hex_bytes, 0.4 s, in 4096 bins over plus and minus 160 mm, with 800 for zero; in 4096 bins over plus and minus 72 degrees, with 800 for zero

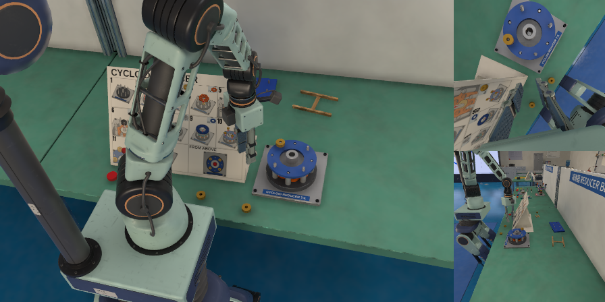R -20 882 806, 0 100 0, 45 0 -89, 35. Base. Camera 1024, -6 74 67, 100 8 0

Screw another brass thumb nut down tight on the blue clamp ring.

800800800800800800BF56D4B47801
